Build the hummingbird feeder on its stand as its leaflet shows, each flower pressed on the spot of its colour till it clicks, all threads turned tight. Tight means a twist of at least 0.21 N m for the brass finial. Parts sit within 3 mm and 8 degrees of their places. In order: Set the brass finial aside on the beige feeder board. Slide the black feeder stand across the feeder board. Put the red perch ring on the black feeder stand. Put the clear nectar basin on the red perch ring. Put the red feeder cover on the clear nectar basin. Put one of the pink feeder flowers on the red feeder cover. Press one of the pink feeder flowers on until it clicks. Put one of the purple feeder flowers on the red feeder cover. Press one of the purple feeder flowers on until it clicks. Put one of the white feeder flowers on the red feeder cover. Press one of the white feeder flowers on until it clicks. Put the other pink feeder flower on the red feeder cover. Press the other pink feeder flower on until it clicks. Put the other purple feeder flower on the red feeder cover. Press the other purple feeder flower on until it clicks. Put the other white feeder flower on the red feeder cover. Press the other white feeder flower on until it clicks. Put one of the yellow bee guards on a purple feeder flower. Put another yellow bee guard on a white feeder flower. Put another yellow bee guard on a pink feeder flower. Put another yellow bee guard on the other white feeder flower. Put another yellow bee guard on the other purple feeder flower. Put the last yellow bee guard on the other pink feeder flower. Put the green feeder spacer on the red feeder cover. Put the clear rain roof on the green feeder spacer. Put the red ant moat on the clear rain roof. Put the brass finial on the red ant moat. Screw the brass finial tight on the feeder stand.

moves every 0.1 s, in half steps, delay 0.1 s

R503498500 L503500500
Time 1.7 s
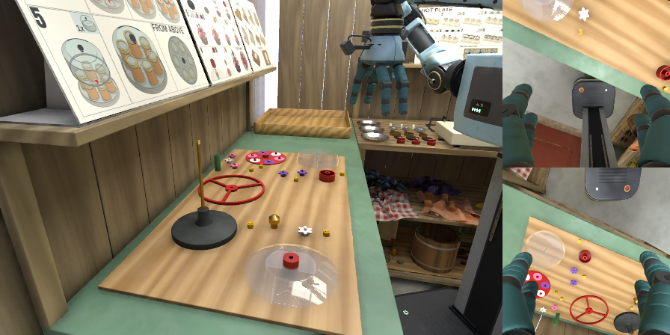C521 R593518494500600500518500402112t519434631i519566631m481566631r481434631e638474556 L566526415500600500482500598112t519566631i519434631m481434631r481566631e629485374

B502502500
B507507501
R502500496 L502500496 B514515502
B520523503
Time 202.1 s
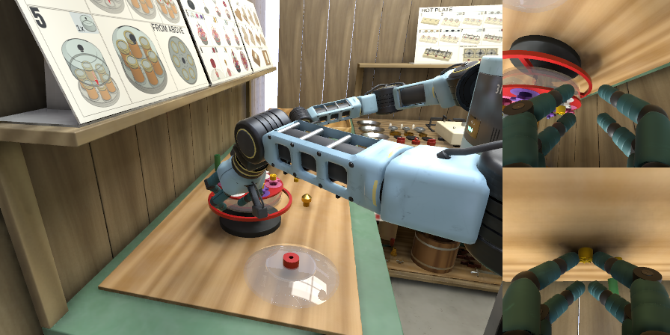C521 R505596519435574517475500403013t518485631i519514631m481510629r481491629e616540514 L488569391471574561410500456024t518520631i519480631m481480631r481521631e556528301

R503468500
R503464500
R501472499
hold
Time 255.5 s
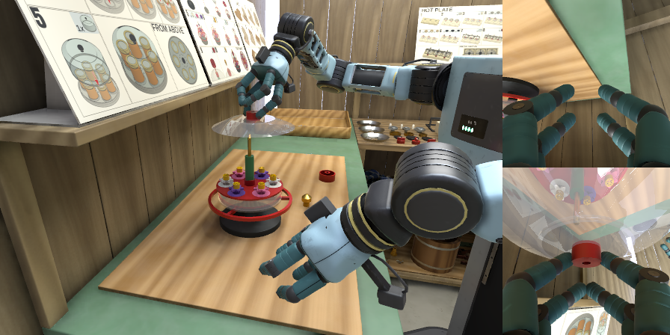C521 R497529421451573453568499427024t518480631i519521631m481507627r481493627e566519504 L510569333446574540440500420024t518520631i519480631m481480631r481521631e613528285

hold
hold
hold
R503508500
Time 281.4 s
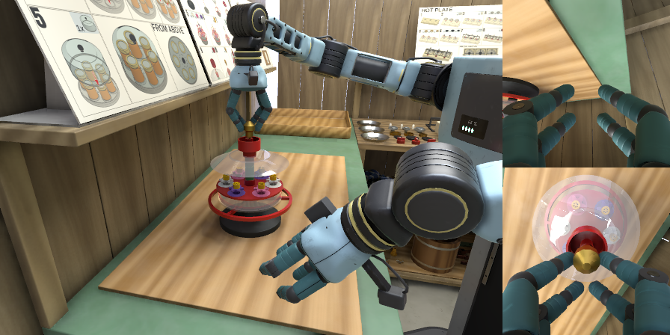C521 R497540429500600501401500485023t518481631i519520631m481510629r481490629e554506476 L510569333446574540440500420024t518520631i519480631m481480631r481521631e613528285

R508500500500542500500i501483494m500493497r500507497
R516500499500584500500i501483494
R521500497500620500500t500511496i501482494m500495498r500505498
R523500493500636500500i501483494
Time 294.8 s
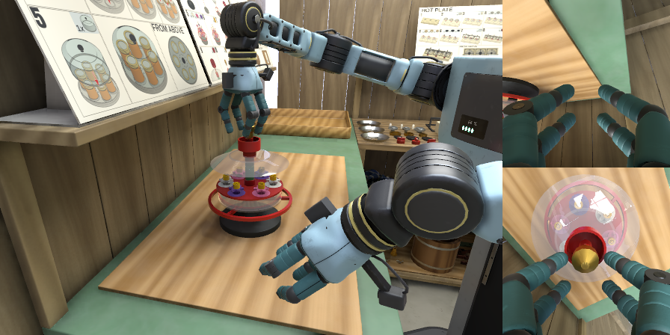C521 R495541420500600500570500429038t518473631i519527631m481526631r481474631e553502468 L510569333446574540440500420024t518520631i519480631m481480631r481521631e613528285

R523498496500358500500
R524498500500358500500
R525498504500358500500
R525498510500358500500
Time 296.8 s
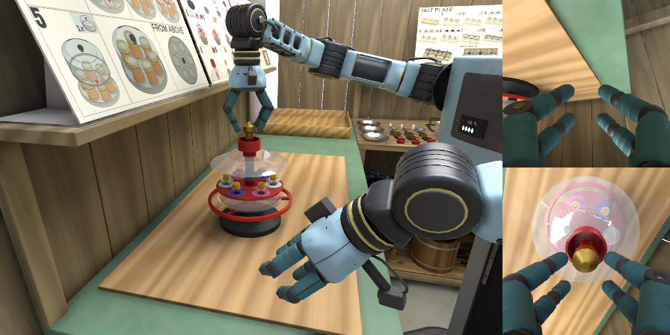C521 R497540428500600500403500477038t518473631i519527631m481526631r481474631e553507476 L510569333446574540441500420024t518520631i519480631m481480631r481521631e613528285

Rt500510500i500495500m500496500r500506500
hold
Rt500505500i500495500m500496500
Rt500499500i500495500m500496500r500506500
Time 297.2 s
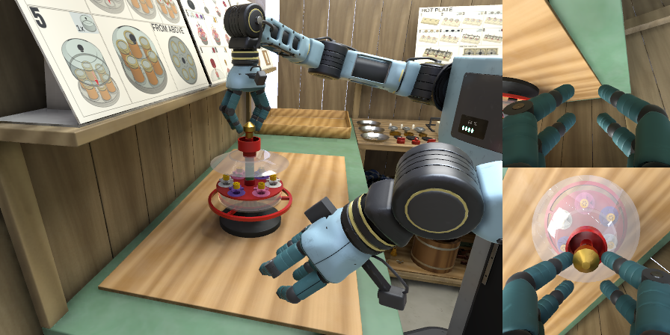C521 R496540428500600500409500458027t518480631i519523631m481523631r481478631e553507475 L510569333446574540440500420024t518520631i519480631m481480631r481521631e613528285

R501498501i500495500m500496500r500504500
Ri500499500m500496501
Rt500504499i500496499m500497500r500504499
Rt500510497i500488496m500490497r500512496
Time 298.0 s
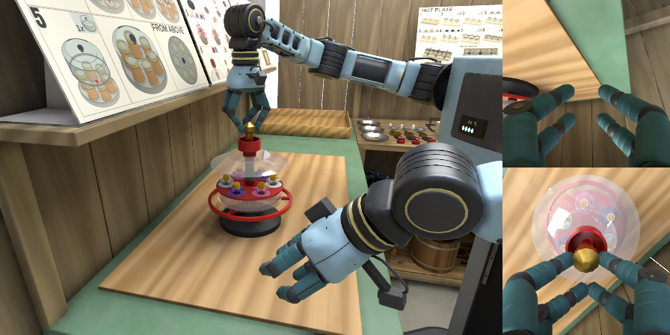C521 R496540428500600501409500458022t518481630i519519631m481507627r481496626e553507475 L510569333446574540440500420024t518520631i519480631m481480631r481521631e613528285

R520498504500602500500
R523498501500626500500
R524498497499638501500t500514495i500478491m500492497r500507497
R523498493499642501500t500513495i500479492m500494497r500506497
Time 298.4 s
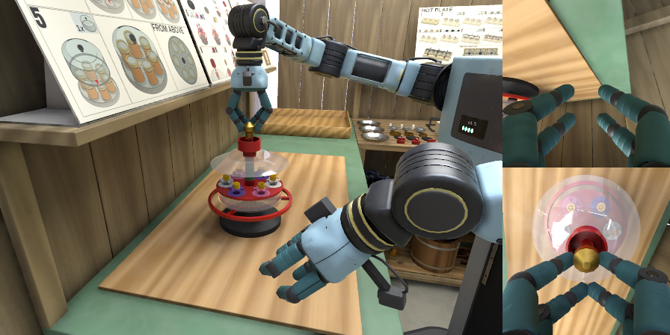C521 R499540429500600501401500513022t518481631i519519631m481507627r481496626e554506477 L510569333446574540440500420024t518520631i519480631m481480631r481521631e613528285

R522498488499642501500t500512496i500480493m500495498r500505498
R519498485499642499500i500482493m500496498r500504498
R515498484499644499500t500511496
R511500479500644500500i500483494m500497499r500503499
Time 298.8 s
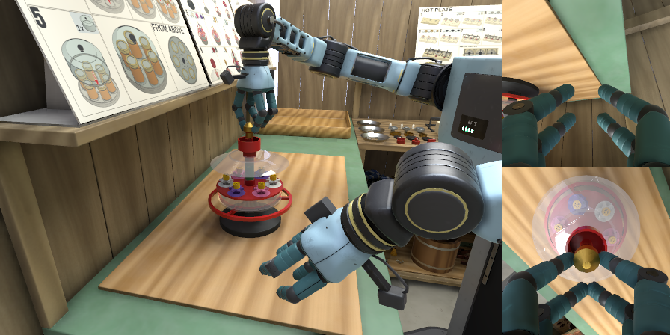C521 R502540427500600500442500581022t518481631i519520631m481508627r481495627e554506479 L510569333446574540440500420024t518520631i519480631m481480631r481521631e613528285

R505500479500644500500t501510497m500498499r500502499e499488484
R503500479500642500500e498486480
R498498480499642501500i500484494e497488479
R494500481500642500500t500510497
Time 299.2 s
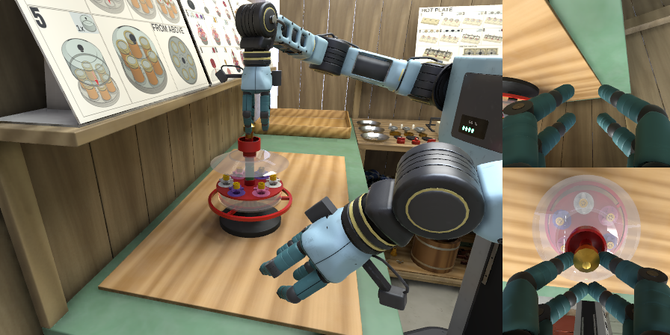C521 R502540423501600500520500598022t519481631i519520631m481508628r481495627e554504477 L510569333446574540441500420024t518520631i519480631m481480631r481521631e613528285

R488500484500642500500r500502499
R485500486500642500500
R483500491500644500500
R482500495501644501500
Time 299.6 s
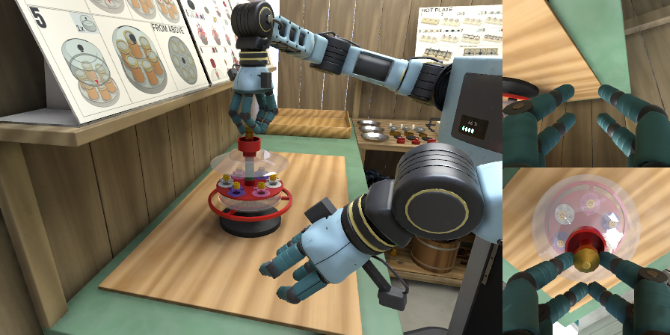C521 R500541420501600500585499552022t518481631i519520631m481508627r481495627e553503473 L510569333446574540441500420024t518520631i519480631m481480631r481521631e613528285

R480500499501642501500
R481498503501642501500
R481498509499642501500
R484500512499642501500
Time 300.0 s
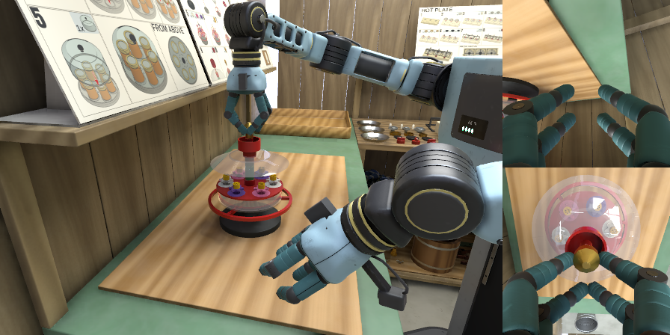C521 R497541419500600500599500483022t518481631i519520631m481508627r481495627e553503469 L510569333446574540441500420024t518520631i519480631m481480631r481521631e613528285

R485500516499642501500
R489500518500642500500
R493500522500644500500
R497500524500644500500
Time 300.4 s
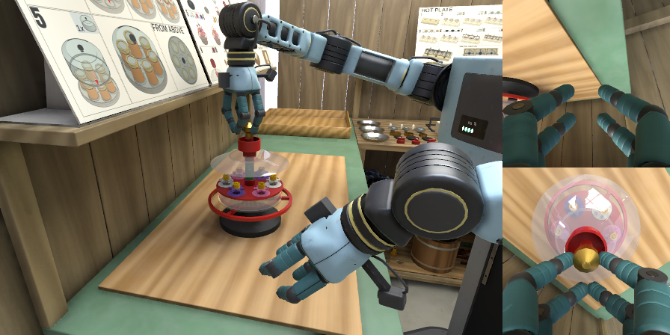C521 R494541422500600500546500411022t518481631i519519631m481508627r481495627e553502468 L510569333446574540440500420024t518520631i519480631m481480631r481521631e613528285

R502498523500640500500
R506498522500632500500
R508500517500604500500e504490510
R505500512500564500500e503494506
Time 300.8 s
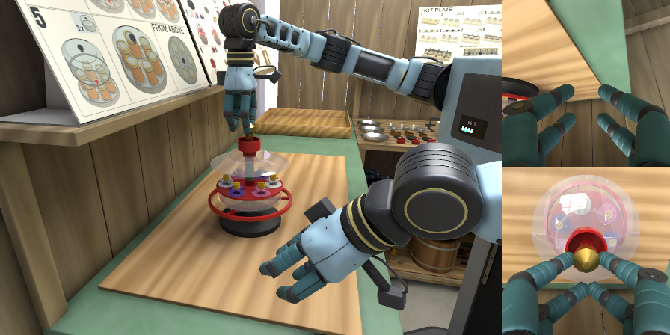C521 R493541425500600500469500405022t518481631i519520631m481508627r481495627e553502470 L510569333446574540440500420024t518520631i519480631m481480631r481521631e613528285

hold
R503500503500510500500
hold
hold
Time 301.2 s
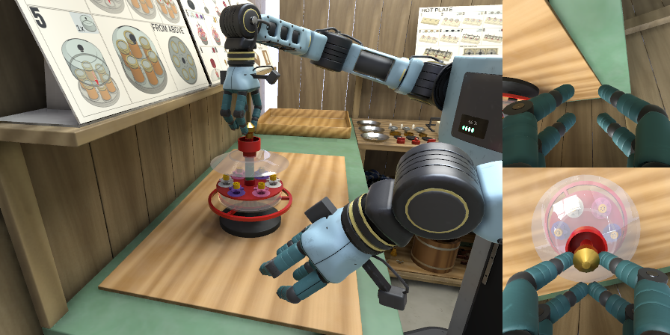C521 R494541426500600500451500413022t518481631i519520631m481508627r481495627e554501472 L510569333446574540440500420024t518520631i519480631m481480631r481521631e613528285

hold
Rt500507498i500489497m500499500r500501500
Rt500502499i500496499
Rt500499500i500501500m500501500r500499500
Rt500497500i500503500m500503500r500497500
Rt500495500i500505500m500505500r500495500
Rt500492500i500508500m500512502r500485503
Rt500496500i500504500m500513503r500484503
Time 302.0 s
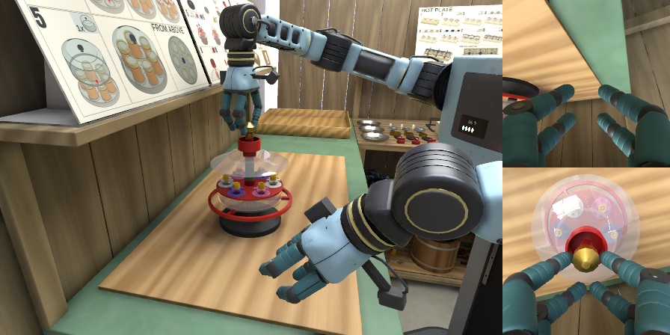C521 R494541426500600500451500413031t518476631i519524631m481512628r481491627e554501472 L510569333446574540440500420024t518520631i519480631m481480631r481521631e613528285

Rm500511503r500486503
Rm500507502r500491502
Rr500495501
R503498500500492500500m500503500
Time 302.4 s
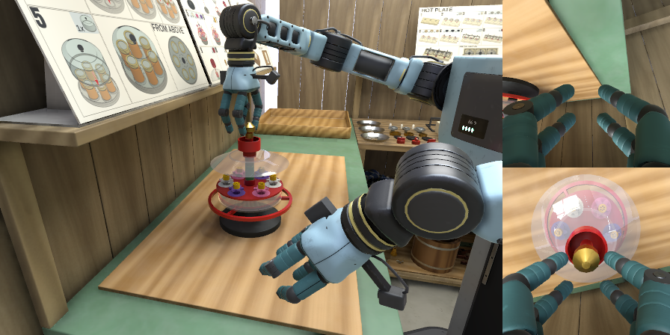C521 R494541426500600500451500413037t518473631i519527631m481524631r481476631e554501472 L510569333446574540440500420024t518520631i519480631m481480631r481521631e613528285

R500498494500458500500r500498500
R499498487500416500500
R500500482500384500500
R503500479500366500500
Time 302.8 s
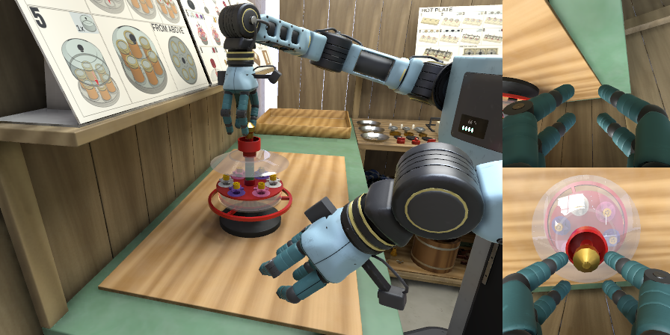C521 R493541425500600500477500403037t518473631i519527631m481527631r481474631e554501471 L510569333446574540441500420024t518520631i519480631m481480631r481521631e613528285

R507498478500360500500
R511498479500358500500
R515498484499358501500
R518500487499358501500
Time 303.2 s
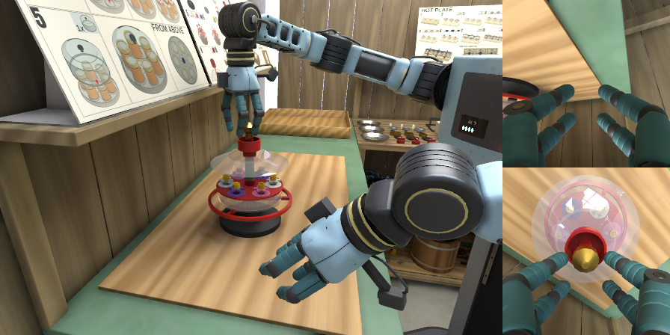C521 R494541421500600500554500416037t518473631i519527631m481527631r481473631e553502468 L510569333446574540440500420024t518520631i519480631m481480631r481521631e613528285

R520500490500358500500
R523500493500358500500
R524498497500358500500
R525498501500358500500
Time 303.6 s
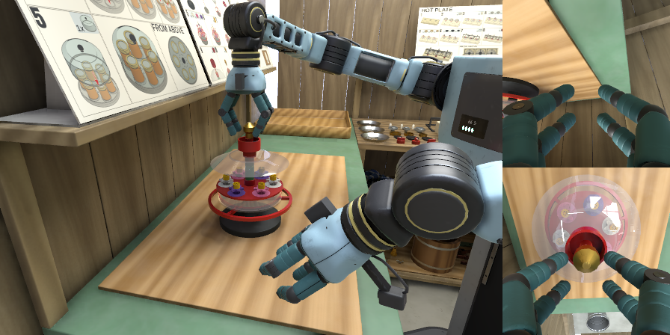C521 R497541419500600500598500482037t518473631i519527631m481527631r481473631e553503469 L510569333446574540440500420024t518520631i519480631m481480631r481521631e613528285

R525498507500358500500
R523500511500358500500
R522500515500358500500e503502521
R517500519500358500500e503504521
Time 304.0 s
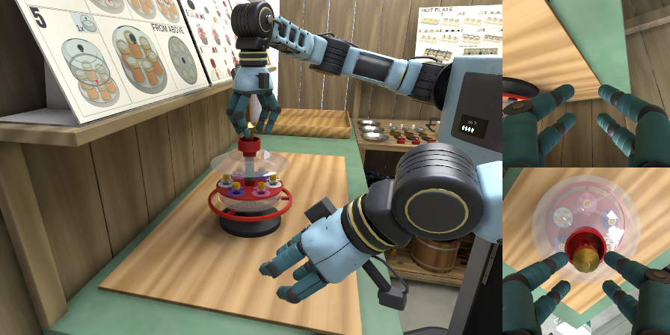C521 R501541420500600500580500560037t518473631i519527631m481527631r481473631e553504472 L510569333446574540440500420024t518520631i519480631m481480631r481521631e613528285

R513498521500358500500e505504520
R510498523500358500500e502508517
R504498523500358500500e502508514
R500500524500358500500e501506510
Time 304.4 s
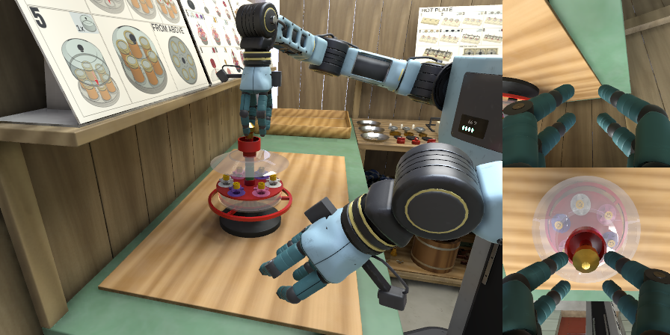C521 R502541424500600500511500599037t518473631i519527631m481527631r481473631e554505477 L510569333446574540440500420024t518520631i519480631m481480631r481521631e613528285

R496500522500358500500e500504506
R492500521501358499500
R488498519500356500500
R484498515500356500500
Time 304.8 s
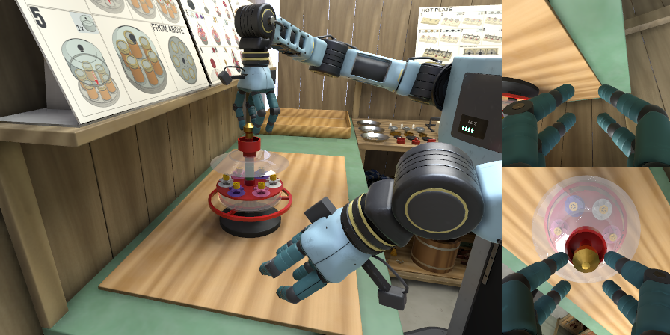C521 R501541427500600500435500576037t518473631i519527631m481527631r481473631e554505479 L510569333446574540440500420024t518520631i519480631m481480631r481521631e613528285

R482500510500358500500
R481500506500358500500
R481500503500364500500
R483498499500376500500
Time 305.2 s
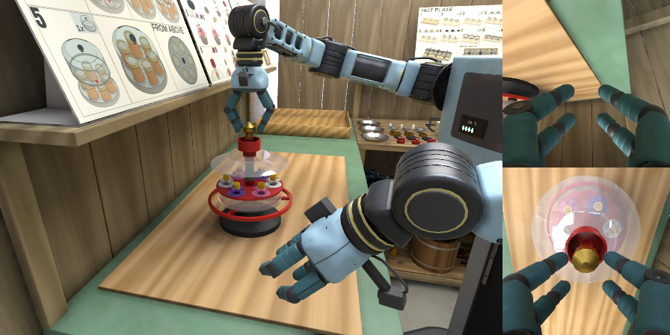C521 R498541429500600500400500504037t518473631i519527631m481527631r481473631e554506478 L510569333446574540441500420024t518520631i519480631m481480631r481521631e613528285

R490498498501414501500
Rt500505500i500494500m500495500r500505500
hold
R501500501500496500500t500505500i500494500m500495500r500505500
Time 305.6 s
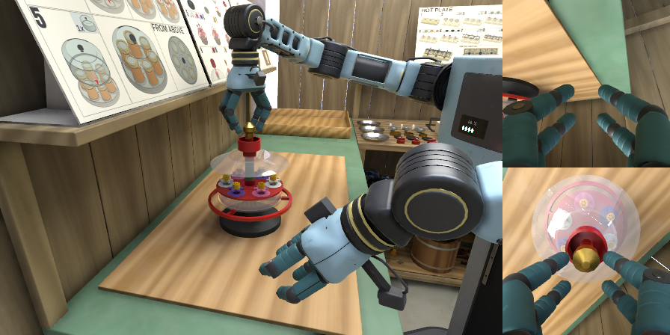C521 R496541428500600500409500459032t518476631i519524631m481525631r481475631e553506475 L510569333446574540440500420024t518520631i519480631m481480631r481521631e613528285

Rt500505500i500494500m500495500r500505500
Rt500505500m500495500r500505500
Rt500502499i500496498m500497499r500503499
Rt500507497i500487495m500490496r500510496
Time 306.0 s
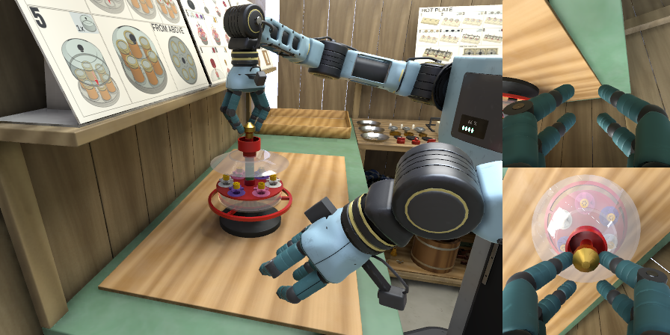C521 R496541428500600500409500458024t518480632i519520632m481519631r481481631e553506475 L510569333446574540441500420024t518520631i519480631m481480631r481521631e613528285

Rt500513495i500479491m500483493r500517493
R504498502500508500500t500515494i500477490m500482492r500518492
R510498502500542500500t500516494i500476490m500486494r500514494
R517498504500584500500m500492497r500508497
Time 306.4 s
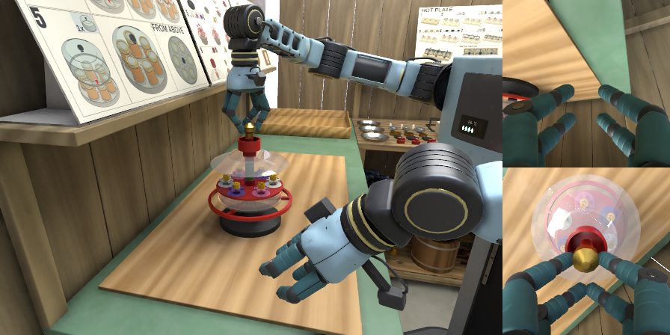C521 R496541428500600500408500460022t518481630i519519631m481506626r481494626e553507475 L510569333446574540440500420024t518520631i519480631m481480631r481521631e613528285

R521498503499616501500
R524498500499634501500
R524498494500640500500e505490509
R523498490500642500500e504490504
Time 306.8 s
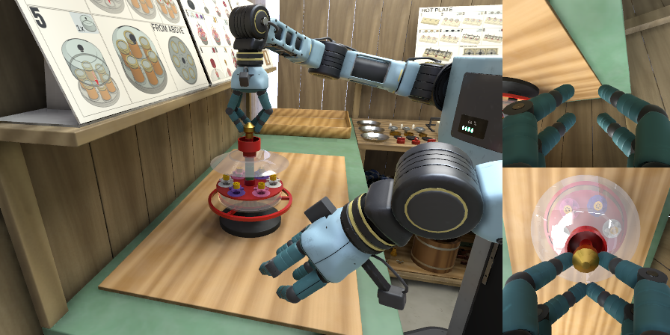C521 R498541429500600500401500513022t518481630i519519631m481506626r481494626e554507478 L510569333446574540440500420024t518520631i519480631m481480631r481521631e613528285

R521498487500642500500
R518498484500642500500
R512498481500642500500
R508498479499644501500
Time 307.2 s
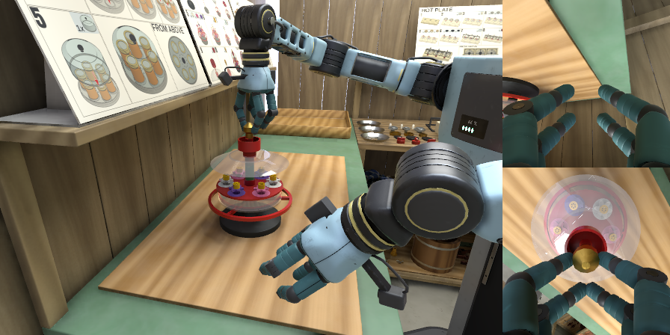C521 R502541426500600501450500587022t518481630i519519631m481506626r481494626e554505479 L510569333446574540440500420024t518520631i519480631m481480631r481521631e613528285

R504498478499644501500
R500498479499644501500
R495498480500642500500
R491498481500642500500
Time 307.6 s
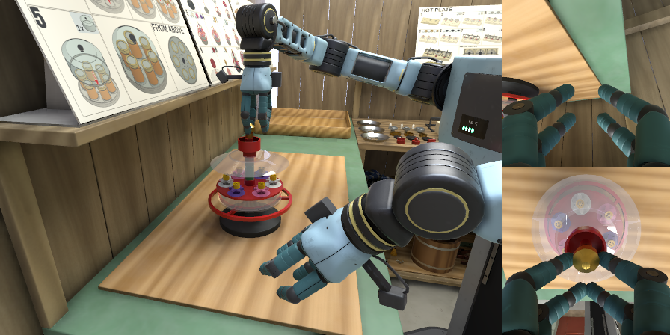C521 R502541423500600500520500598022t518481630i519519631m481506626r481494626e554505476 L510569333446574540441500420024t518520631i519480631m481480631r481521631e613528285

R487498485500642500500
R484498488499642501500
R482498492499642501500e499488474
R480498496500644503500
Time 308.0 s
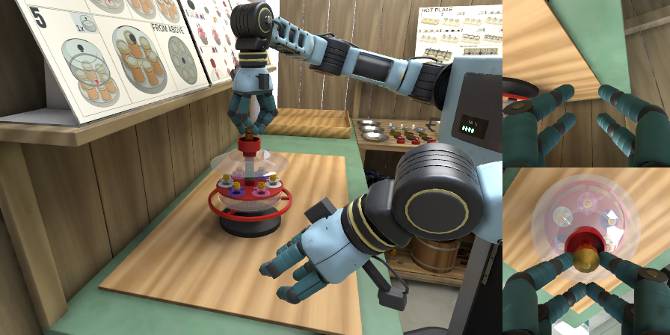C521 R500541420501600500590499543022t518481630i519519631m481506626r481494626e553504472 L510569333446574540441500420024t518520631i519480631m481480631r481521631e613528285

R480498502501644501500
R480498507500642500500
R481498512500642500500
R484498515500642500500
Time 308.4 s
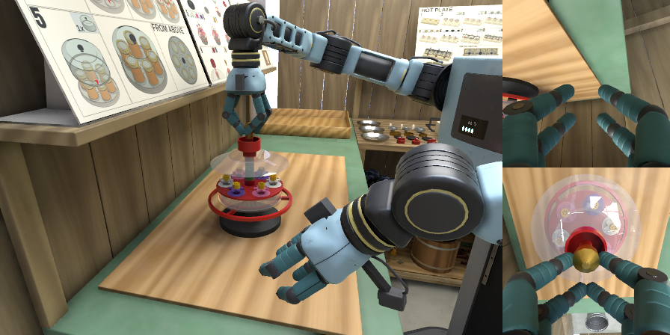C521 R496541420500600500593499463022t518481630i519519631m481506626r481494626e553502469 L510569333446574540441500420024t518520631i519480631m481480631r481521631e613528285

R488498519501642501500
R490498522501642501500
R495498524501642501500
R500498524500642500500
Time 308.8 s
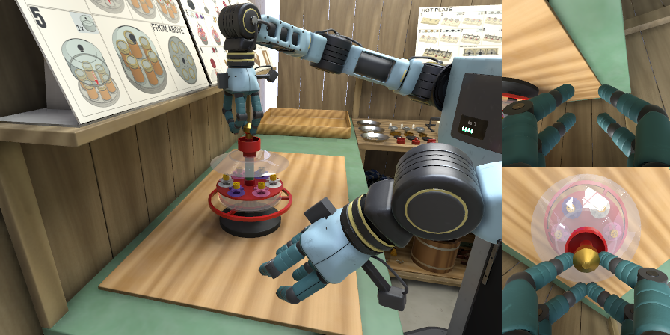C521 R494541422500600500546500411022t518481630i519519631m481506626r481494626e553502468 L510569333446574540440500420024t518520631i519480631m481480631r481521631e613528285

R504498523500636500500
R506498522500622500500
R506498516500586500500
hold
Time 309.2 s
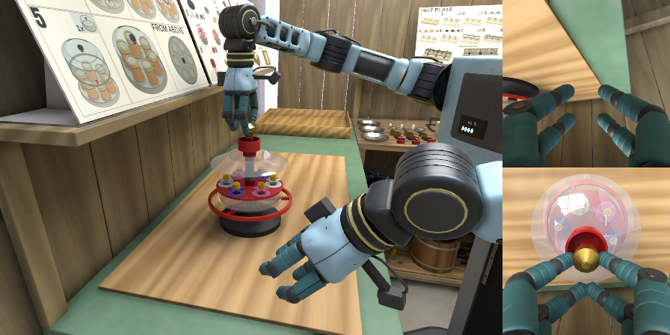C521 R493541426500600500463500407022t518481630i519519631m481506626r481494626e554502471 L510569333446574540440500420024t518520631i519480631m481480631r481521631e613528285

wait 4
Rt500508498i500487496m500496498r500504498
Rt500501500i500501500m500501500r500501500
Rt500498500i500502500m500502500r500498500
Rt500496499i500504499m500504500r500496500
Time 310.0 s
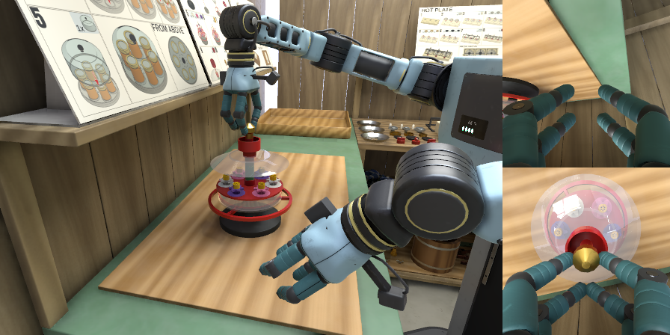C521 R494541426500600500452500413023t518481631i519519631m481506627r481494627e554501472 L510569333446574540440500420024t518520631i519480631m481480631r481521631e613528285

Rt500492500i500506500m500512502r500487502
Ri500506500m500514503r500485503
Rt500497501i500503500m500513503r500486503
Rm500509502r500491502
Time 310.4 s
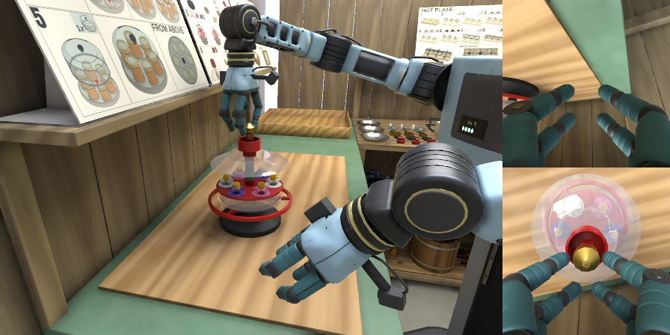C521 R493541426500600500452500413036t518473631i519526631m481516628r481484628e554501472 L510569333446574540440500420024t518520631i519480631m481480631r481521631e613528285

R503500497500478500500r500494501
R500500492500438500500m500504501r500497501
R499500484500398500500r500498501
R501498480500374500500
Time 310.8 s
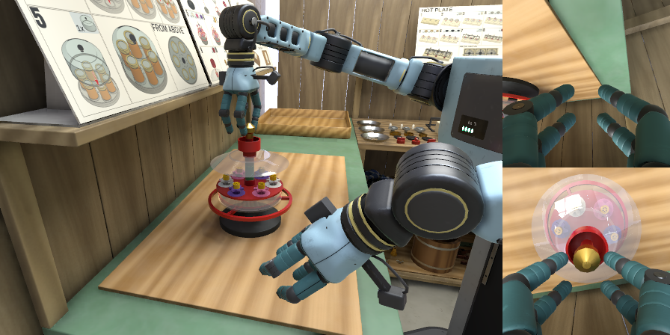C521 R493541426500600500462500407037t518473631i519527631m481525630r481475630e554502471 L510569333446574540440500420024t518520631i519480631m481480631r481521631e613528285

R505498479500364500500
R508500479500360500500
R512500481499358501500
R516500485500356500500
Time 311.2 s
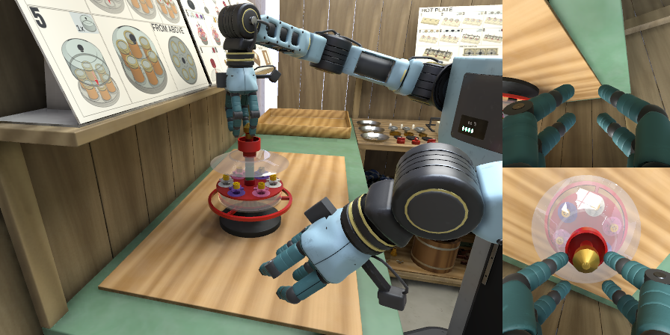C521 R493541423500600500526500403037t518473631i519526631m481526631r481474631e553502468 L510569333446574540441500420024t518520631i519480631m481480631r481521631e613528285

R521498487500356500500
R522498491500358500500e501498504
R524498494500358500500
R524498500500358500500
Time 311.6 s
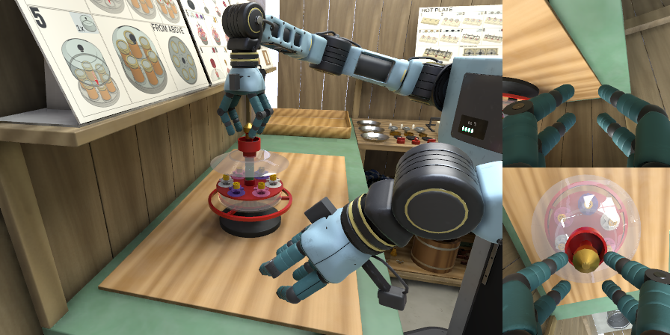C521 R496541420500600500593500463037t518473631i519526631m481526631r481474631e553503469 L510569333446574540440500420024t518520631i519480631m481480631r481521631e613528285

R525498504500358500500
R525500510500358500500
R522500512500358500500
R520500517500358500500
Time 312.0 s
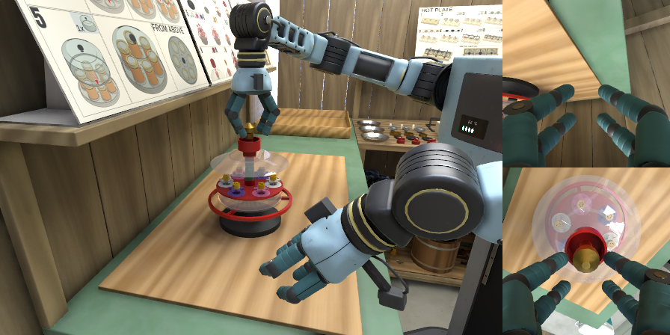C521 R500541420500600500591500542037t518473631i519526631m481526631r481474631e553503472 L510569333446574540440500420024t518520631i519480631m481480631r481521631e613528285

R515500519500358500500
R512498522500358500500
R507498523501358499500
R503498524501358499500
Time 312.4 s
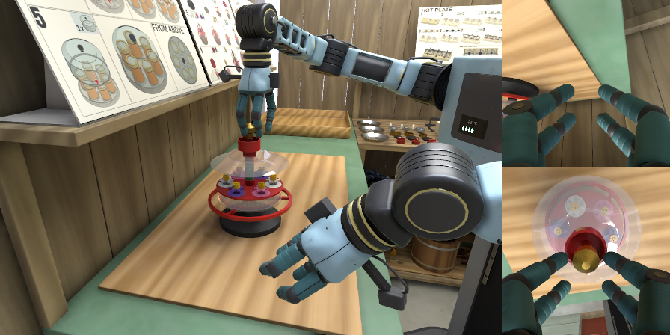C521 R502541423500600500531500595037t518473631i519526631m481526631r481474631e554505476 L510569333446574540440500420024t518520631i519480631m481480631r481521631e613528285

R499500523501358499500
R495500521500358500500
R490500519500358500500
R486498518500358500500e499496496
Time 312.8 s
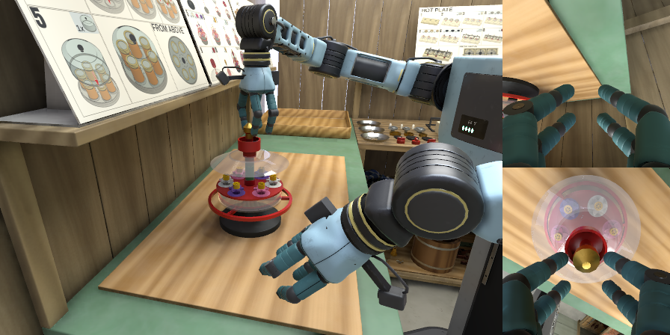C521 R502541426500600501452499587037t518473631i519526631m481526631r481474631e554506479 L510569333446574540440500420024t518520631i519480631m481480631r481521631e613528285

R482498513500358500500
R481498509500358500500
R481500503500360500500
R482500500500366500500
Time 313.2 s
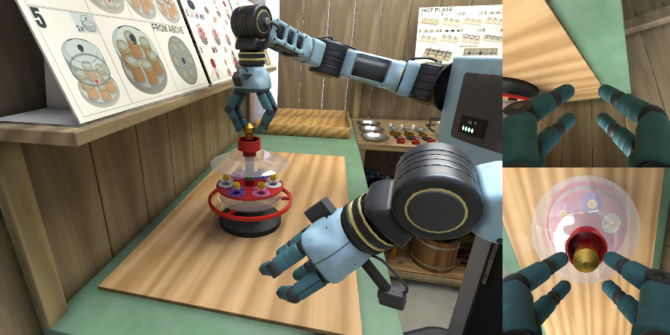C521 R499541428500600500403500525037t518473631i519526631m481526631r481474631e554506478 L510569333446574540440500420024t518520631i519480631m481480631r481521631e613528285

R486500499500394500500
R493498498500436500500
Rt500505500i500495500m500496500r500505500
R503498500
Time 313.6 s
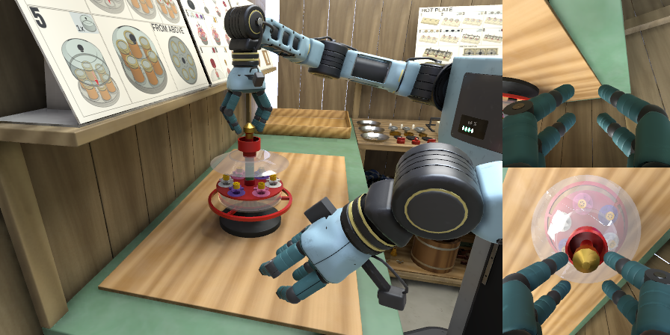C521 R496541428500600500406500465037t518473631i519526631m481526631r481474631e553506475 L510569333446574540441500420024t518520631i519480631m481480631r481521631e613528285

Rt500505500m500496500r500505500
Rt500505500i500495500m500496500r500505500
Rt500505500m500496500r500505500
Rt500505500i500501500m500496500r500505500
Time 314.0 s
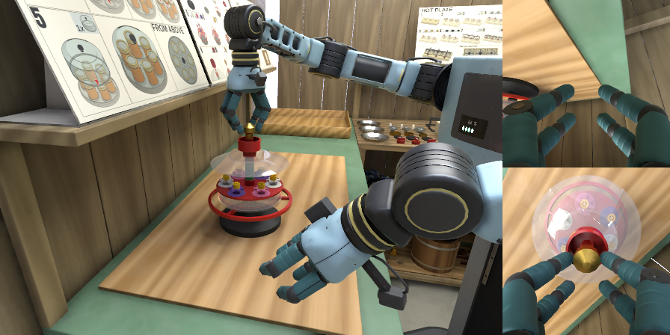C521 R496541428500600500409500458026t518479631i519522631m481522631r481479631e553506475 L510569333446574540440500420024t518520631i519480631m481480631r481521631e613528285

Rt500500499i500501500m500496500r500505500
Rt500499499m500496500r500505500
Rm500496501r500505500
Rm500496500r500505500
